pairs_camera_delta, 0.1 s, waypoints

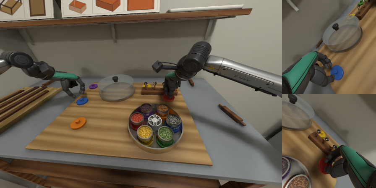R 133 1 450, 3 81 58, -7 -58 81, 7, tips 14 35 124, 24 57 126, 6 58 125, -10 40 61, -21 40 55. L -323 -3 479, 4 81 58, -42 54 -73, 26, tips 15 -26 125, 24 -67 125, 6 -67 125, -10 -40 66, -22 -39 60. Base. Camera 328, -4 -82 -58

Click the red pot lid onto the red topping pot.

R: position x=-49 y=+3 z=-50 rotation rx=-0.1 ry=-0.4 rz=-0.3 grip=-7 thumb thumb_x=+2 thumb_y=+15 thumb_z=-5 index index_x=-2 index_y=-8 index_z=-3 middle middle_x=+0 middle_y=-5 middle_z=-2 ring ring_x=+0 ring_y=+1 ring_z=-3 little little_x=+0 little_y=+1 little_z=-2 | L: position x=+0 y=+0 z=+0 grip=-1 thumb thumb_x=+0 thumb_y=+0 thumb_z=-1 index index_x=+0 index_y=+0 index_z=+0 middle middle_x=+0 middle_y=+0 middle_z=+0 ring ring_x=+0 ring_y=+1 ring_z=+0 little little_x=+0 little_y=+0 little_z=+0 | base forward=+0 left=+0 turn_left=+0.0
